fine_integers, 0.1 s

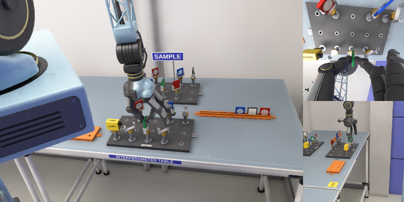R 436 371 135, 6 -4 -100, 77 -63 7, 0, tips 0 -14 175, 30 106 172, 0 9 178, -30 94 176. Base. Camera 131 -454 737, 33 79 -52, 90 -43 -10
43551,37148,13531,27802,13247,588,16,0,-1406,17531,3034,10599,17162,0,940,17756,-3034,9422,17634,0,0,0

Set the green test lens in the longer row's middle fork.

43558,37179,13109,27802,13248,592,0,0,-506,17131,3034,10798,17064,0,-560,17056,-3034,9415,17641,24,1,0
